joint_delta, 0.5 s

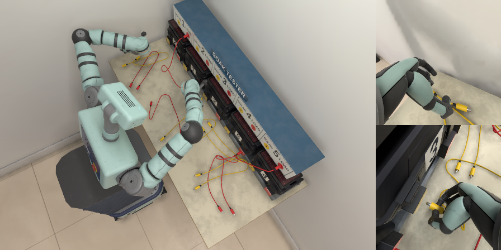R joints 135 23 -111 77 -91 77 -21, 602 68 50, 37 50 -78, -9 -82 -57, 2, tips 15 28 90, 16 47 91, 5 38 53. L joints 147 108 -134 119 -166 155 -57, 396 517 95, 22 38 -90, 87 -49 0, 34, tips 13 -8 92, 13 -71 93, 6 -37 62. Torso joints 110. Base. Camera 207 -456 1265, 20 32 -93, 87 -49 2

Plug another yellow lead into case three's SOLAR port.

R498498499493499499497498t501510496i501490494m500500499 L500500500500501499500501t500500501i500500500m500500500
